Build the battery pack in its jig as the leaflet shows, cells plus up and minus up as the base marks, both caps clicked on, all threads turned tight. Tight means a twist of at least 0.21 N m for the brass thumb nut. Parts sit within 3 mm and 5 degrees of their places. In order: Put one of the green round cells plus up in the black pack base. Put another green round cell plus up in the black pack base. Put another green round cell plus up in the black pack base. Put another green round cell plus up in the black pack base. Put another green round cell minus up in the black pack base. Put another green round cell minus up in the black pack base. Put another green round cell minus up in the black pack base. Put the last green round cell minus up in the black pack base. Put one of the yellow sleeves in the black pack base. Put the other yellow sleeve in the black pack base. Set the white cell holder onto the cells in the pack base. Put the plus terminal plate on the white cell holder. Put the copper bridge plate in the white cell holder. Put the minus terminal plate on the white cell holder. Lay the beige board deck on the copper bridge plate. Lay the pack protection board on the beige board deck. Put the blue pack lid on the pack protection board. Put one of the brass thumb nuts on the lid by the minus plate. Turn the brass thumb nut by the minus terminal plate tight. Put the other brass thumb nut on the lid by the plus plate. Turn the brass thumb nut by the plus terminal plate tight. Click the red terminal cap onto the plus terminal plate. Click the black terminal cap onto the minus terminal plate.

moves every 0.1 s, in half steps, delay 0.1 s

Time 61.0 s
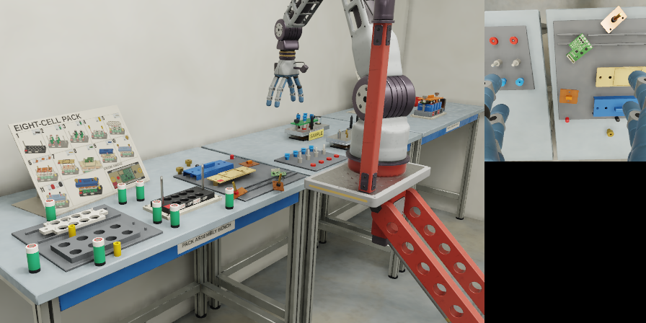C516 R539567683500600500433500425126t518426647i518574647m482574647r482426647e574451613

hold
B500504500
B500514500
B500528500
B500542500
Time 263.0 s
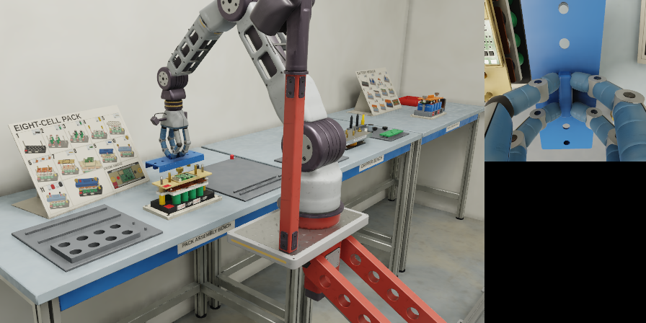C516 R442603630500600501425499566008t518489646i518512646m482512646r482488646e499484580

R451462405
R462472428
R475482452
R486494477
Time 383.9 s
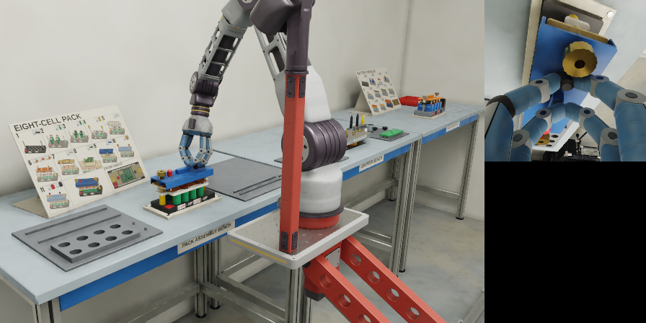C516 R461606609487594469593500462009t518490646i518514646m482504645r482495645e512479579

R499514499t500507497i500489496m500490495r500510495
Rt501500500i500500501m500500501r500500501
Rt500499500i500501500m500501500r500499500
hold
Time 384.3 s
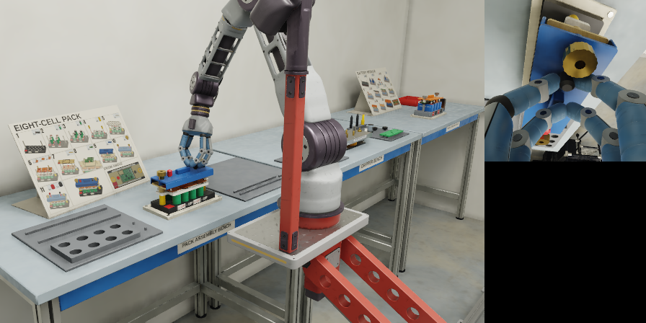C516 R461606609487594469593501462012t518488646i518516646m482507647r482495645e512479579

R501510499t500499500i500500499r500497501
R501508499t500497500i500501500m500500499r500495502
Rt500494500i500504500m500505499r500489502
Rt500494500i500505500m500508500r500484503
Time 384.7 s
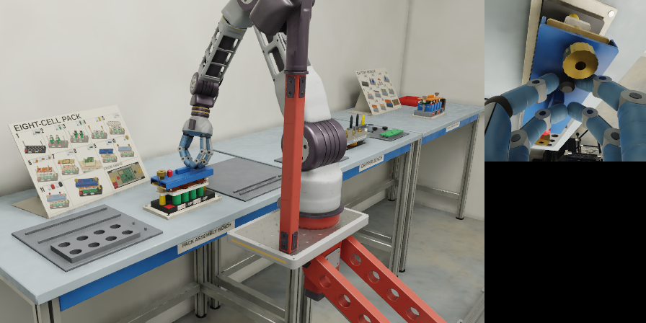C516 R461606609486594468593501462016t518486646i518518646m482509647r482495644e511479580

Rt500497500i500504500m500508500r500482504
R500502500r500481505
R500486500i500501501r500486505
R501462499i500497500r500493503
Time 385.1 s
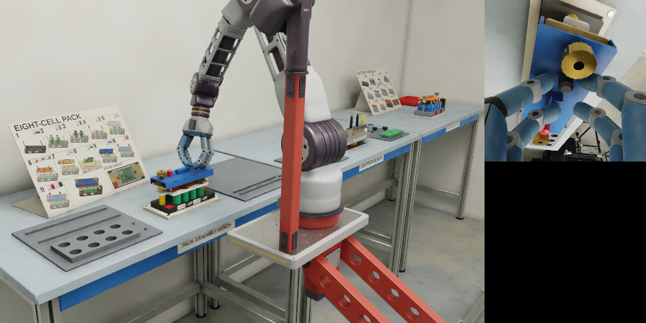C516 R461606609487594468593500462024t518482646i518521646m482517646r482485645e512479580

R507430493i500496500r500501500
R513408487t500503499i500494498m500494498r500508497
R521400482t500500501i500500501m500501500r500502499
R527408479t500497501i500503501m500505501r500497501
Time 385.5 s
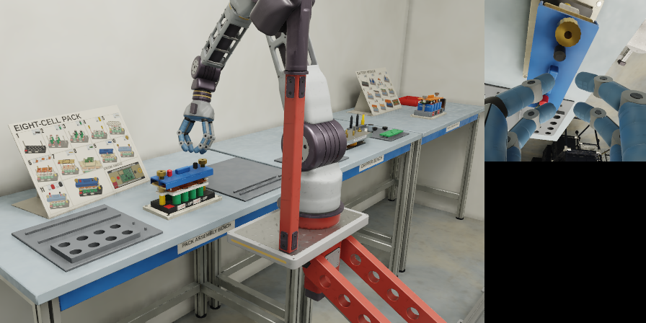C516 R463591607487594469593501462018t518483646i518517646m482515646r482483646e518474572

R525428480t500492501i500508501m500510501r500492501
R517454486t500490500i500509500m500511501r500490501
R507478493499498499500t500489500i500511500m500512500r500489500
R503492497t500491500i500510500m500510500r500490500
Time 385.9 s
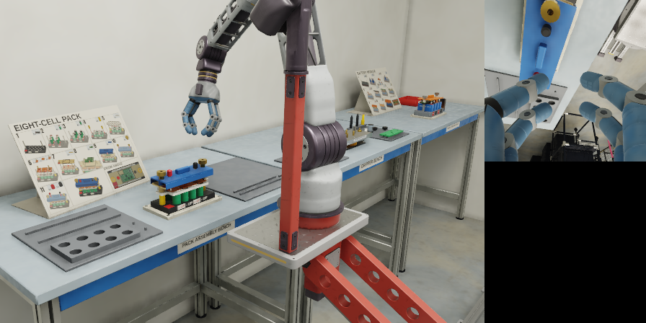C516 R467578603487594469593501462035t518474647i518525647m482525647r482475647e527469562

R500500500
hold
Ri500501500
hold
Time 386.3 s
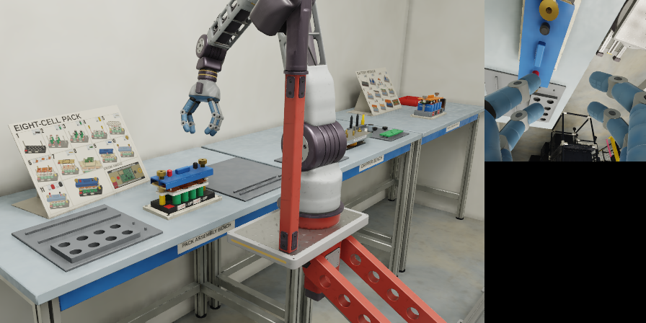C516 R468577603487594468593500463050t518467647i518533647m482533647r482467647e527469562

hold
hold
hold
hold
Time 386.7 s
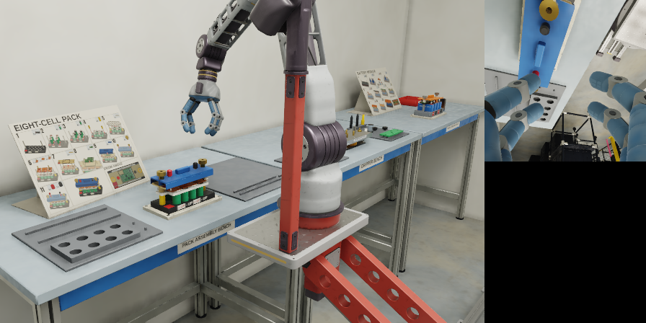C516 R468577603487594468593500463050t518467647i518533647m482533647r482467647e527469562

hold
hold
hold
hold
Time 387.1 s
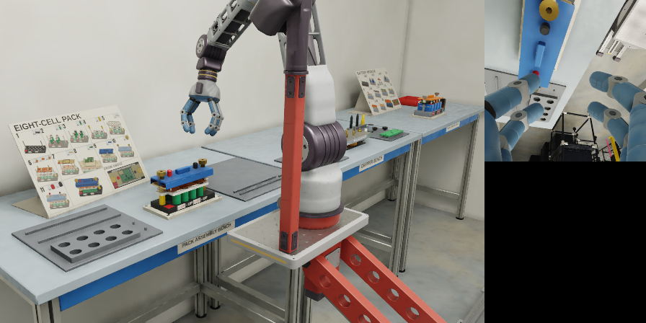C516 R468577603487594468593500463050t518467647i518533647m482533647r482467647e527469562

done
